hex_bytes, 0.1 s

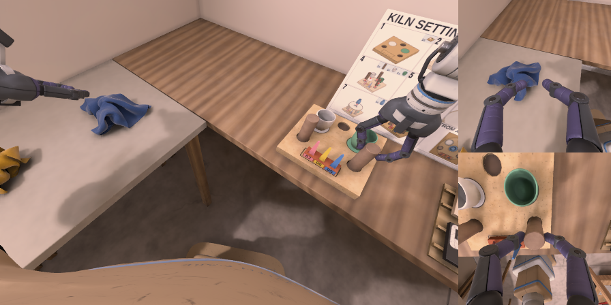R 345 381 267, -1 100 1, 70 2 -71, 29, tips 0 -23 146, 0 22 146. L -357 288 368, 26 67 70, 94 0 -35, 25, tips 0 21 146, 0 -21 146. Base. Camera 478, 0 83 56, 100 0 0

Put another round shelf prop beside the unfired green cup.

800800800800800800E3B8007F28088008258158368247EE8267FF7D5C2F8008458008007BC7FF800800800
